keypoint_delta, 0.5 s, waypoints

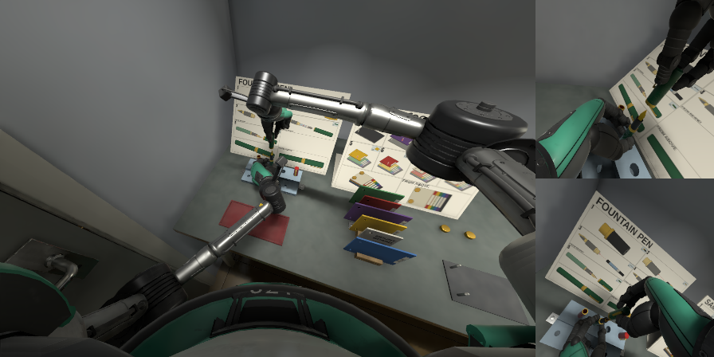R 12 381 459, 0 100 0, 36 0 93, 8, tips 15 34 124, 24 57 125, 6 58 125, -10 43 56, -22 42 51. L 10 513 456, 41 50 76, 88 0 -48, 9, tips 15 -33 124, 24 -56 126, 6 -57 125, -9 -40 59, -21 -40 53. Base. Head 1 50. Camera 572, 0 80 60, 100 0 0

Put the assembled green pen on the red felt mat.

R504508485499501521493499507t499517494i498493497m500487493r500500500l501499501 L500500501493499503508500495t502486496i498508497m500505498r499498498l500499498 B500500500 E500500
